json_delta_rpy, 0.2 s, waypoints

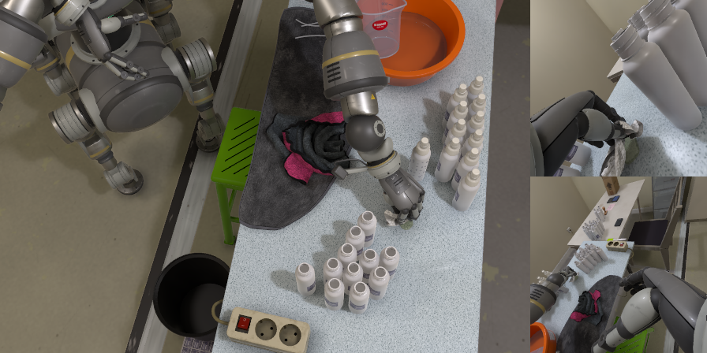R 544 33 348, 17 82 -55, 76 -46 -46, 81, tips 13 -10 103, 18 89 104, 3 90 105, -11 90 102, -24 88 86. L 952 331 34, 21 4 -98, -97 -14 -22, 0, tips 11 -38 105, 20 -42 105, 2 -41 106, -11 -38 102, -23 -40 92. Camera 1288 -39 1234, -42 14 -90, 48 87 -9

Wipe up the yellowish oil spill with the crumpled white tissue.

{"right": {"position": {"x": 0.0, "y": 0.0, "z": -0.1}}, "left": {"position": {"x": -0.3, "y": 0.3, "z": -0.2}, "rotation": {"roll": 0.0, "pitch": 0.0, "yaw": 0.1}, "thumb": {"thumb_x": 4.0, "thumb_y": -24.2, "thumb_z": -10.9}, "index": {"index_x": -4.0, "index_y": 15.0, "index_z": -7.0}, "middle": {"middle_x": 2.3, "middle_y": 7.4, "middle_z": -3.7}, "ring": {"ring_x": 0.0, "ring_y": -0.4, "ring_z": -0.4}, "little": {"little_x": 0.1, "little_y": 0.0, "little_z": 0.0}}}
